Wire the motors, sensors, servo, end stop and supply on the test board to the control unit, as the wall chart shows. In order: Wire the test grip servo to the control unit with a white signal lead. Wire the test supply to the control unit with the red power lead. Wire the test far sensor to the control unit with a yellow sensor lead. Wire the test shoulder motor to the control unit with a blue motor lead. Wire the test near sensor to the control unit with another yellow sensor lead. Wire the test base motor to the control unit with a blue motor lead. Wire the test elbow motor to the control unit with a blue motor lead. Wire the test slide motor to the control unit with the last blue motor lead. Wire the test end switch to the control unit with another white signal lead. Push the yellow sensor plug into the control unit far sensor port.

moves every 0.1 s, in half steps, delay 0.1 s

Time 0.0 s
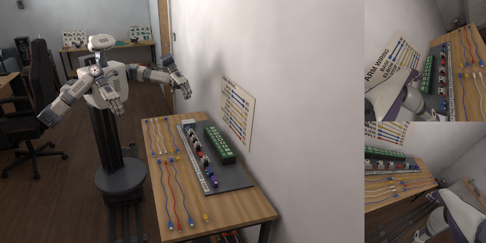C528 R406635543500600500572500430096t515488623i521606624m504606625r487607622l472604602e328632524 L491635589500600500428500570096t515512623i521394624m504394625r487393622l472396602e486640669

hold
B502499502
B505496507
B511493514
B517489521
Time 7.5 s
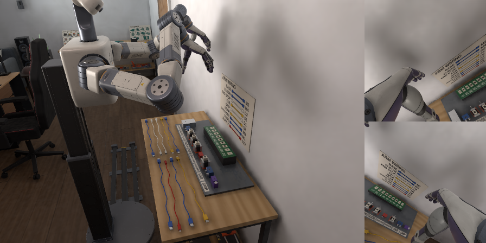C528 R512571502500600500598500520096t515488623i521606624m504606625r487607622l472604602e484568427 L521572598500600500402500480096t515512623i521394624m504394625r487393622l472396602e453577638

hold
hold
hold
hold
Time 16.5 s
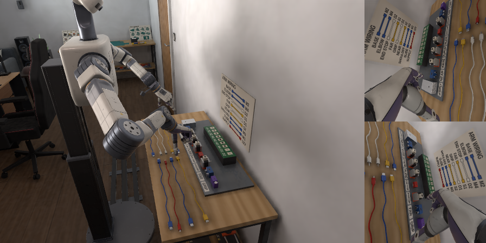C528 R496663490522594474560508579072t515488623i515606624m506544575r490540566l479539560e453594404 L470663604509594534411492546072t515512623i515394624m506456575r490460566l478461560e396592662

R503508518500534487500 L511508485505466489500
R503508518500534485500 L509508486506466487500
R503508518498534485500 L511508485506466487500
R503508518498534487500 L511508485506466487500
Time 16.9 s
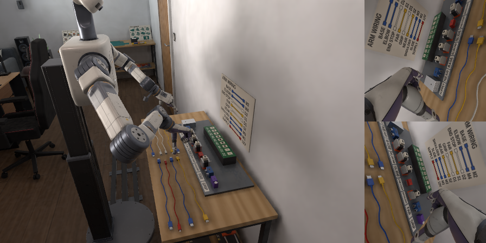C528 R496665493523592469577502563072t515488623i515606624m506544575r490540566l479539560e455603411 L472665601507592539403498524072t515512623i515394624m506456575r490460566l478461560e401602657

R503508518498534487500 L511508485507466490500e531554459
R505508518500534487500 L510508486507466490500e532550458
R505508518500534487500 L510508486507466490500e531548455
R503508516499532489500 L509508486505468489500
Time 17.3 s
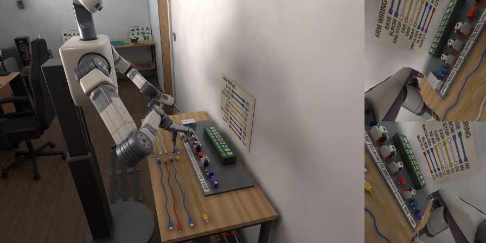C528 R497666496523590463590495544072t515488623i515606624m506544575r490540566l479539560e456614420 L474666598505590544400505501072t515512623i515394624m506456575r490460566l478461560e406613650

R502506513499526491500 L508508488505474491500
R501504509498518493500 L507506492504482493500
R502504507499512496500 L504502495504488495500
hold
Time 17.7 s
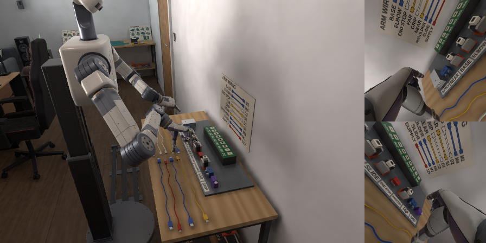C528 R498667499522588458596489526072t515488623i515606624m506544575r490540566l479539560e456621429 L476668596502588547402512483072t515512623i515394624m506456575r490460566l478461560e410620642

hold
hold
R489506496496500501500t500511502i500489502e503500503 L489508501503500503500t500489502i500511502
R475516492491502501500 L474516504506498506500
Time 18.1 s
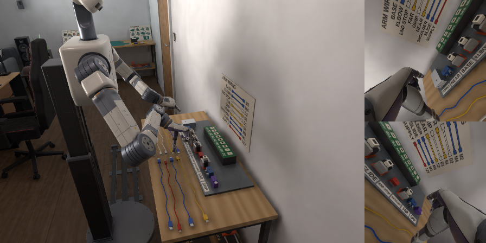C528 R498668499521588458596488524071t515488623i515605624m506544575r490540566l479539560e456622430 L476668596502587548403513480071t515512623i515395624m506456575r490460566l478461560e411621641

R455530488483502501500t500513501i500487501 L448530507514498510500t500487501i500513501
R436542484476502503500t500510500i500489500 L426540510519498512500t500490500i500511500
R422550480472502504500t500509499i500490499 L414548513523498513500t500491499i500510499e473514492
R419554479471502506500t500509499i500490499 L410552512522496515500t500491499i500510499e474516490
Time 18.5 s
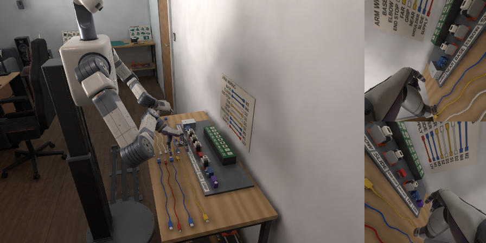C528 R488674496520582447597492524046t515505625i515587626m506544575r490540566l479539560e454625432 L464674598495582557402508480046t515495625i515413626m506456575r490460566l478461560e407623640

R426562483474504504500t500510500i500488500 L415558509522496515500t500490500i500512500e476520484
R434568490475504505500t500511500i500488500 L425564504521496515500t500489500i500512500
R456568501484502503500t500510500i500488500 L451568495515498511500t500490500i500512500
R476564511491500501500t500509500i500489500e486522531 L474568488t500491500i500511500
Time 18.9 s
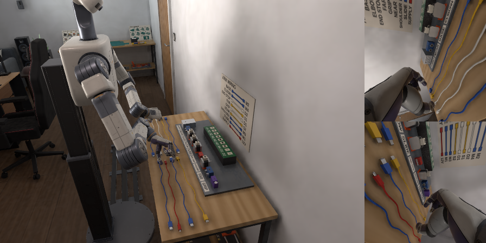C528 R474686492516572433597499522026t515517624i515573625m506544575r490540566l479539560e448632437 L448685600486572568402501478026t515483624i515427625m506456575r490460566l478461560e402627637

R490548514t500509500i500496500e494514525 L494554486t500491500i500504500
R497532510t500509500i500496500 L501536490t500491500i500504500
Rt500506498i500492498m500500499r500500499l500500499 L502516494500500500500t500494498i500508498m500500499r500499499l500500499
R499506502t500503500i500498500l500500499 Lt500497500i500502500r500499500l501500500
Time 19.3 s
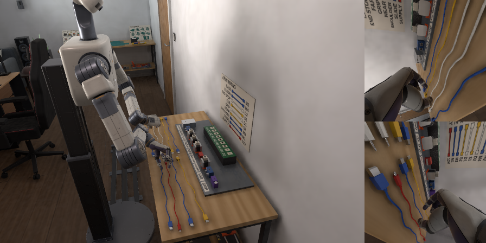C528 R471695494516570431597500523011t515528624i516565625m506543575r490540566l479539560e445635443 L446695598485570569402500478011t515472624i516435625m506456575r490460566l478461560e401631632

Rt501507498i501494498 L500500500t501493498i501506498m500500499r500500499l501500499
Rt501516495i502487495m500500497r500500497l500500498 Lt501484496i502513496m500500497r500500497l500500498
Rt500501500i500499500m500500501r500500501l500500501 Lt500499500i500501500m500500501r499500500l500500501
Rt500503499i500497499m500500499r500501499l500500499 Lt500496499i500504499m500500499r500500499l500500499
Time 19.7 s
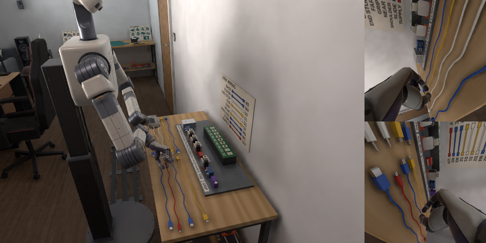C528 R471695495516571431597500523000t516539621i517553622m506543572r490540564l479539558e445635443 L446695597485570569402500478000t516461622i517447622m506456572r490460564l479461558e401632631

Rt499491503i498510503m500500502r500500502l500500501 Lt499509503i498490503m500500502r500500502l500500501 B500501500
Rr500500501 B500508500
B500520501
B500535502
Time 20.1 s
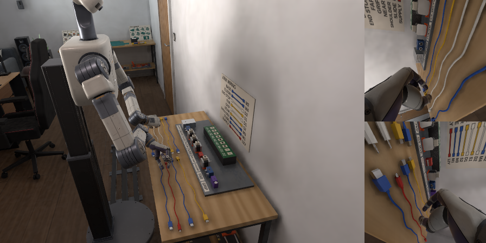C528 R471695496516571431597500523006t515532624i515562625m506544574r490540566l478539559e445635444 L446695599485570570402500478007t515468624i515438625m506456574r490460566l478461559e401632633

Li500499500 B499547502
B499555502
B500559503
B499558503
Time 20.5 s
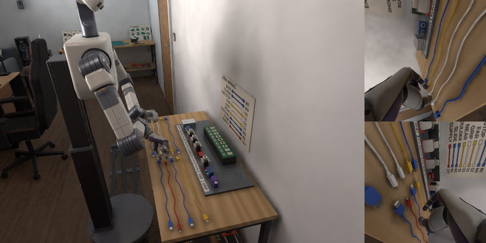C528 R466695518517571431597500523008t515530624i515563625m506544575r490540566l478539559e441635463 L441695621484570569403500477008t515470625i515437625m506456575r490460566l478461559e396632651

B499553503
R501500496 B500546502
B500534502
B500520501
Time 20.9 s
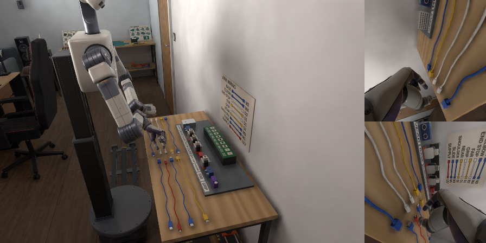C528 R462695541517571431597500524008t515530624i515563625m506544575r490540566l478539559e437635486 L435695644484571569403500477009t515470625i515437625m506456575r490460566l478461559e390632674

hold
hold
hold
hold
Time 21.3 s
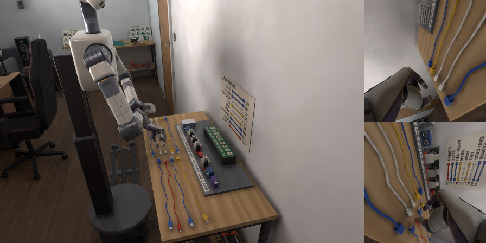C528 R461695543517571431597500524008t515530624i515563625m506544575r490540566l478539559e436635492 L434695646484570569403500477009t515470625i515437625m506456575r490460566l478461559e389632679

hold
hold
hold
hold
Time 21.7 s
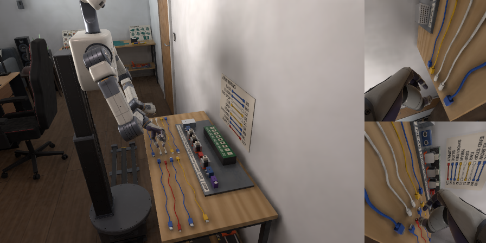C528 R461695544517571431597500524008t515530624i515563625m506544575r490540566l478539559e436635491 L434695646484570569403500476009t515470625i515437625m506456575r490460566l478461559e389632679

R499514497492500498500 L506514487510500503500
R496530501482500497500 L510528482517498505500
R495540503476502495500 L512538481522498505500
R497542503478502495500 L509540484520498504500
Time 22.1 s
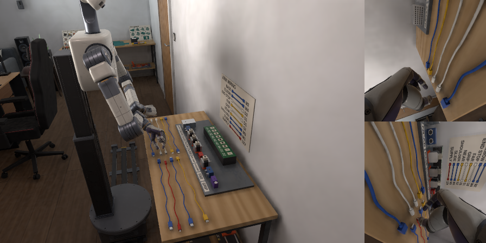C528 R461698543518565426597500524008t515530624i515563625m506544575r490540566l478539559e435637494 L436698644481565574403500476009t515470625i515437625m506456575r490460566l478461559e391634675

R497538501487500496500 L505538491513498504500
R497534501492500498500 L501534496508498502500
R498526499 L501526498504500501500
R499518502 L499518497
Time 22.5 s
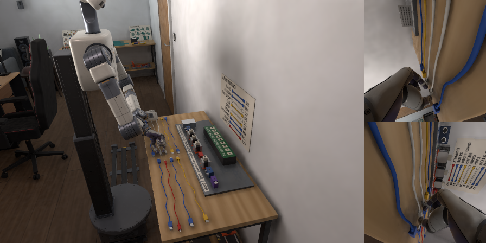C528 R460705544519558421597500523008t515530624i515563625m506544575r490540566l478539559e433640501 L436705643479557579403500474009t515470625i515437625m506456575r490460566l478461559e393638666

R500510500 L500510500
Ri500502501
R503504497499500502500
R503502499
